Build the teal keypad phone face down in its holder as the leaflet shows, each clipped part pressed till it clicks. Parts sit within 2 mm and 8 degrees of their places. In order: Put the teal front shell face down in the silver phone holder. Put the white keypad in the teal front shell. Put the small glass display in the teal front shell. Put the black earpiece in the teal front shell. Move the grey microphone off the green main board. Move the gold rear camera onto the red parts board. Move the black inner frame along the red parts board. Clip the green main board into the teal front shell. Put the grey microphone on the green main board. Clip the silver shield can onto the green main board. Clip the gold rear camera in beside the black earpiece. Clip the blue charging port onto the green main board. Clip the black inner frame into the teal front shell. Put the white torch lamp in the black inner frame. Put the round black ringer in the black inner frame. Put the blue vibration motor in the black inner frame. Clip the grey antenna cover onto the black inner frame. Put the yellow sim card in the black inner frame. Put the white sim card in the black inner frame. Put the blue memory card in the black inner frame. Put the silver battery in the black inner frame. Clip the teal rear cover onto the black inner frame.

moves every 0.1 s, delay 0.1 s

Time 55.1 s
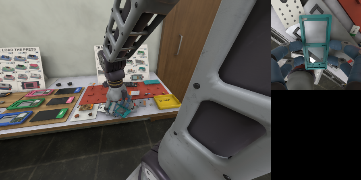C534 R484587335501600500557499582050t518467634i518533635m482532634r482467635e532473272 E459534

hold
Rt500499501
Rr500501499
Rm500501500
hold
Ri500499499
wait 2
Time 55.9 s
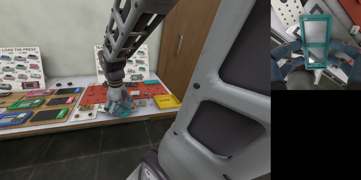C534 R484587335501600500557499582051t518466635i518533635m482533634r482467634e532473272 E459534

R500499500t500498503i500501503m500501503r500498503
R500498500i500502504r500498504
R500498500m500501502
Ri500500501r500500501
hold
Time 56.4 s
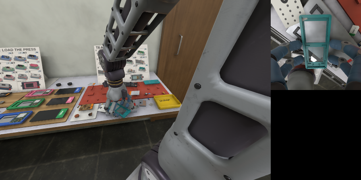C534 R484586335501600500557499582054t518465637i518535638m482534637r482465638e532473271 E459534

Rt500500499i500500499
hold
hold
R497494500500499500500t500502496i500499496m500499496r500501496
R490489501499497499500t500504494i500497494m500498494r500502494
R474490504499491499500i500497494m500497494r500502494
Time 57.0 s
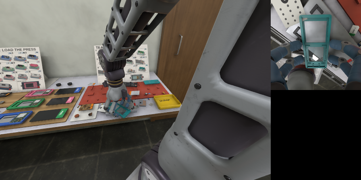C534 R484586335501600500556499583052t518466636i518534636m482534636r482466637e532473271 E459534

R459495508498484498500i500497497m500497497r500503497
R449499509498480498500
R449501509498480498500m500499500r500499500
R461505506499485499500t500500501i500495498m500495498r500504498
R476508504500491499500t500499500i500500499m500499500r500501500
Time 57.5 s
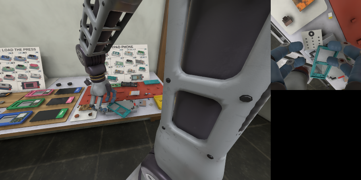C534 R465583338505600498533500594045t518469631i518530631m482530631r482469631e521474283 E459534

R489507502500496500500t500501500i500499500m500499500r500502499
R496503501i500502501m500502501r500499500
hold
hold
hold
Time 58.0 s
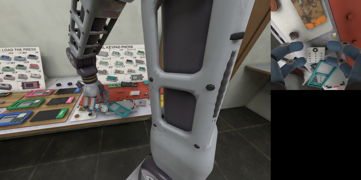C534 R458585339506600498525500597044t518470631i518529630m482529631r482470630e515474287 E459534

R500501500500500502500
R500502500502500504500
R500503500502500505500
R499504500
R499506500
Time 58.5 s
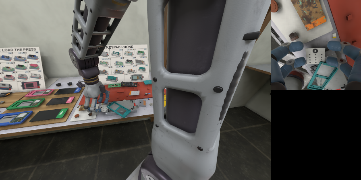C534 R458586339501600500525500597044t518470631i518529631m482529631r482470630e517474286 E459534

R500506499
R500504500
R500502500
hold
hold
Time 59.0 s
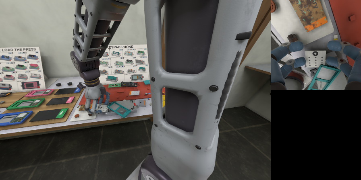C534 R458588339500600500525500597044t518470631i518529631m482529631r482470630e516474286 E459534

Rt500503500i500498500m500498500r500502500
Rt500506499i500495500m500495500r500505500
hold
Rt500504500i500495500m500495500r500505500
Ri500495500m500500499r500499500
Rt500502500i500496500m500501500r500499500
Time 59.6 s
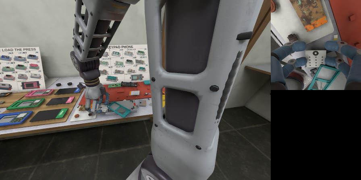C534 R458588339500600500525500597032t518476631i518524630m482526631r482473631e516474286 E459534

Rt500502500
Rt500503500
Rt500500499i500497499m500496499r500504499
Rt500504497i500489495m500488495r500512495
Rt500501500i500500501m500499500r500501500
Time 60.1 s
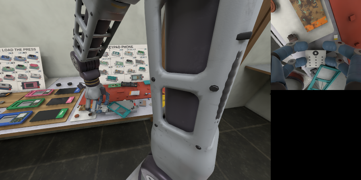C534 R458588339500600500525500597025t518478630i518519630m482526630r482473631e516474286 E459534

Rt500502500i500496499m500493498r500507498
Rt500506497i500491495m500484493r500516493
Rt500511494i500482489m500477488r500524488
Ri500486491r500523488
Rt500502500i500496499m500481491r500520491
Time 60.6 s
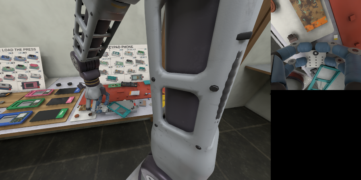C534 R458588339500600500525500597000t518488625i518504622m482525630r482473631e516474286 E459534

Rt500491505i500518509m500494500r500508500
Rt500491506r500509500
Rt500493504m500493500r500510499
Ri500506502m500492499r500511498
Rm500491499r500511497
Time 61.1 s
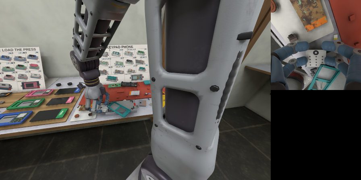C534 R458588339501600500525500597023t518480631i518519630m482525632r482474633e516474286 E459534

Rm500490498r500512496
R500501500m500489497r500513495
R500500500m500488497r500514494
Rr500515494
Rm500486496r500516493
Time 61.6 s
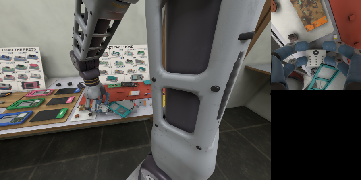C534 R458587339501600500525500597025t518480631i518520630m482525633r482474633e517474286 E459534

R499501500m500486495r500517492
R498501500m500485494r500518492
Rm500484493r500519491
R498501500m500483493r500519490
R497501500m500483492r500520489
Rm500482492r500521489
Rm500481491r500522488
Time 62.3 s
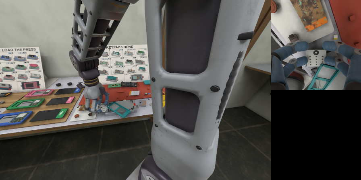C534 R457587339501600500525500597025t518480631i518520630m482526633r482475633e516474286 E459534

R497501501m500480490r500522488
R496501501m500479490r500523487
Rm500478489r500523486
R496500500r500524486
R495500500m500477488r500524485
Rm500495498r500506497
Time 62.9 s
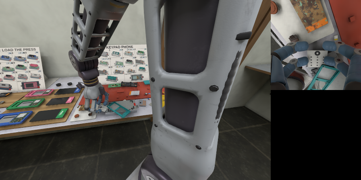C534 R457587339501600500525500597025t518480631i518520630m482515628r482486626e516474286 E459534

R499501500m500510506r500490507
R499500500m500512507r500487508
Rr500488507
R498500500m500505502
hold
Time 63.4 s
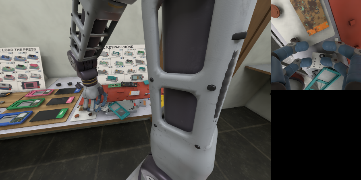C534 R456587339500600500525500597025t518480631i518520630m482518630r482483629e516474287 E459534

R498500499
R498500499m500501500
hold
R498500500
R498500500
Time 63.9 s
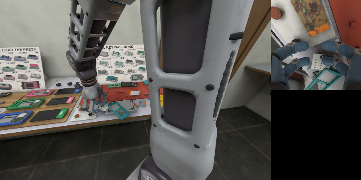C534 R455588338500600500525500597025t518480631i518520630m482520631r482480631e515475287 E459534

R498500499
R498500499
hold
hold
R500499500
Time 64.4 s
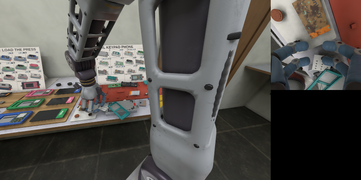C534 R454587338500600500525500597025t518480631i518520630m482520631r482480631e515475287 E459534

R502495500500501500500t500496500i500504500m500504500r500496500
R505490500500503500500t500493500i500507500m500507500r500493500
R516490498500508500500t500490501i500510500m500510500r500490500
R528493495500513500500t500490502i500510502m500510502r500490502
R543496493500521500500t500494502
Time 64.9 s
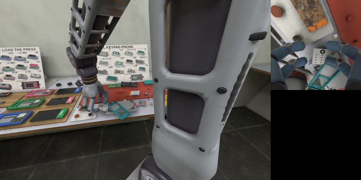C534 R458584338500600500532500595041t518471631i518528631m482528631r482472631e518474285 E459534

R550498492500527500500t500497501i500504502
R549500492500526500500
R542500492500521499500
R531500495500514499500
R521500497500509499500
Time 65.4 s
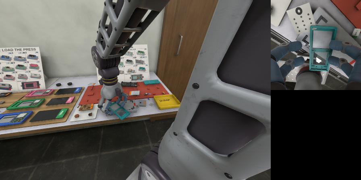C534 R480584334500600500566500575051t518466633i518533633m482533633r482467633e531473273 E459534

R510501498
hold
R500500500
R500500500500501500500
hold
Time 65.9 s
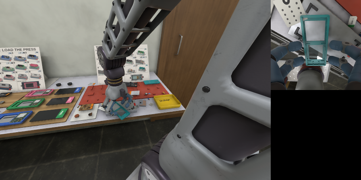C534 R484584333500600500570500572051t518466633i518534633m482533633r482467633e533473269 E459534

R500500500500500500500
R500501500
R500503500501500500500
R500505500
R500506500501500501500
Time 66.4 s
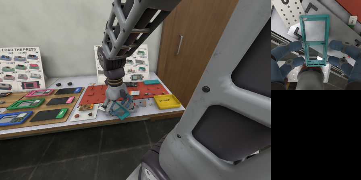C534 R484585333500600500570500571051t518466633i518534633m482533633r482467633e533473269 E459534

R500507500
R500506500t500502498i500499498m500499498r500501498
R500505500t500503498i500496499m500496499r500503499
Rt500501498i500499498m500499498r500501498
Rm500500499r500500499
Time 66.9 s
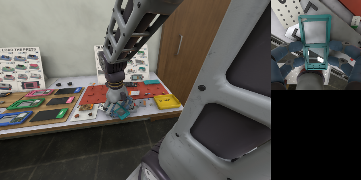C534 R484587333499600501570500571048t518468631i518532632m482532631r482468631e533473270 E459534

R500501500t500500501i500498500m500498500r500502500
R500501500t500503501i500494499m500494499r500505499
hold
Rt500504499i500495498m500495498r500505498
hold
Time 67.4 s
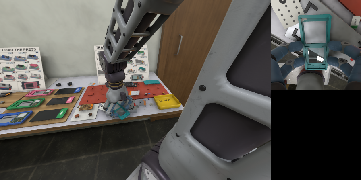C534 R484587333499600501570500571047t518468631i518531631m482531631r482469631e533473270 E459534

hold
R500500500m500495498
R500497500
R500493500
R500491500t500504499i500494499m500494498r500506498
R500493500t500505499m500493498r500507498
Rt500505498i500493498m500492497r500508497
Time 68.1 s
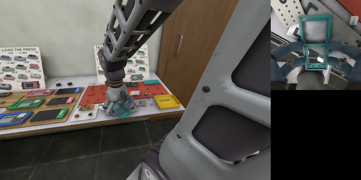C534 R484585333499600501570500571047t518468631i518531630m482531630r482469631e534473269 E459534

Rt500506498i500492498m500491497r500509497
Ri500491497m500490496r500510496
Rt500507498i500490497m500489496
R498500501500494500500i500489497m500488496r500511496
R495499503500485500500t500508497i500488496m500487495r500512495
R490498506500472500500t500509497i500487496m500486495r500513495
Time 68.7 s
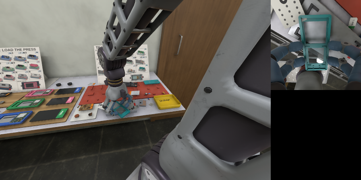C534 R484584333499600501566500575046t518469631i518531631m482531630r482469631e534473269 E459534

R486498508500459500500t500510496i500486495m500485494r500514494
R483498510500450500500
R482498510500446500500i500485495m500484494r500515494
R481497510500444500500
R480498510500444500500
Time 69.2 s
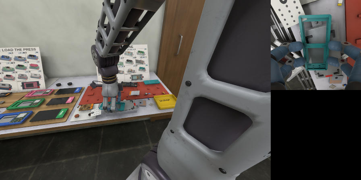C534 R476583338499600500495500600046t518469631i518531631m482531630r482469630e529473274 E459534

R480499511500444500500
R480500511500443500500
R481501510500443500500
R481501509500443500500
R481502510500444500500
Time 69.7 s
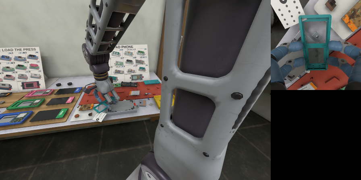C534 R466583343500600499414500551046t518469631i518531631m482531630r482469630e522473282 E459534

R481502510500444501500
R482503509500445501500
R483503509500448500500
R485503508501456500500
R488503506500465500500
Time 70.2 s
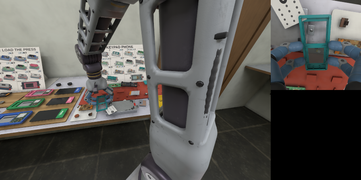C534 R457584348500600499408500460046t518469631i518531631m482531630r482469630e515475289 E459534

R492501503500477500500
R496501502500489500500
hold
hold
R500500500500500500500
Rt500513495i500482494m500481493r500518493
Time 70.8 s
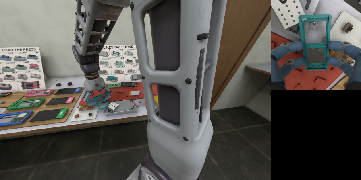C534 R454585349500600499423500436046t518469631i518531631m482531630r482469630e512476292 E459534

R500502500t500517492i500476489m500475488r500524488
R500504499i500475489m500474488r500525488
R500506499t500518492
R500505500m500474487
R500503500
R500502500
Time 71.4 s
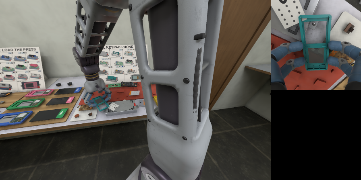C534 R454586349500600499423500436046t518469631i518531631m482531631r482470630e511476292 E459534

R500502502500502500500
R500502504500505500500
R500501505500506500500
R500501504500506501500
hold
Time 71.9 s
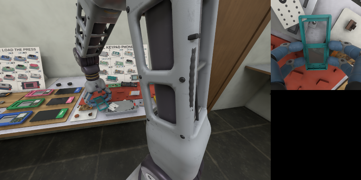C534 R454587350501600499420500440046t518469631i518531631m482531631r482470630e511476293 E459534

R500500501501502501500
hold
hold
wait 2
R499501500
hold
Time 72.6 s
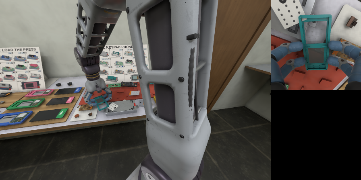C534 R454587351501600499418500443046t518469631i518531631m482531631r482470630e511476294 E459534

R498500500
hold
hold
R498501501
hold
hold
R497500501
hold
hold
R496500501
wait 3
R495500502
hold
R500500500500500500500
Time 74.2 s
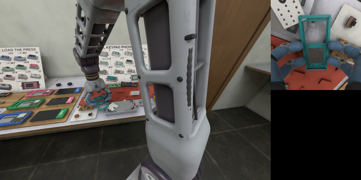C534 R454587350501600499418501443046t518468631i518531631m482531631r482469631e510476294 E459534

R500500500500500501500t500518493i500475487
hold
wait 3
R499501501501501501500
R498501501501501502500
R497501501
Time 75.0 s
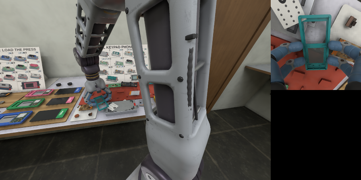C534 R454587350501600499417500444046t518468631i518531631m482531631r482469631e510476294 E459534

R496501501
R494501500501498501500
R493500499501496501500
R492500498501493502500
R492500498500491502500
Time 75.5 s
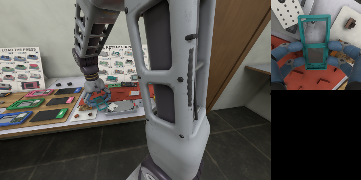C534 R453587350501600499420501441046t518468631i518530631m482530631r482469631e510476294 E459534

R491500498500490502500
R491500498501489502500
R490500497501488502500
R489500496501486502500
R489500496500486502500m500477487r500528485
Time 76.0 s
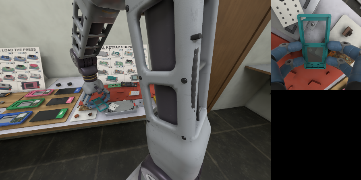C534 R452587347501600499430500428047t518467632i518529630m482528631r482467632e510476293 E459534

R488500497501486502500
R488500499501490502500
Rt500521490i500476488m500489495r500513494
R499501500t500494503i500511507m500517511r500483511
Ri500518511m500519511r500482511
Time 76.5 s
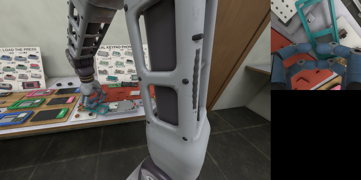C534 R449587345500600500441500419005t518486624i518507619m482508620r482493620e510476292 E459534

Rr500484508
Rm500507502
hold
hold
R500495500t500501500i500499500m500499500r500501500
R500489499500499500500t500498500i500503500m500502500r500497500
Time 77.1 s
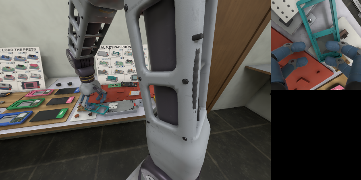C534 R449587346500600500442500419036t518474630i518526631m482526630r482474630e510476292 E459534

R501481493499492498500t500494500i500506500m500506500r500494500
R502476486499484496500t500491505i500510505m500509505r500490505
R502475483499480496500t500491508i500511509m500511509r500489509
R502480483498481496500
R502489489498488497500i500503504
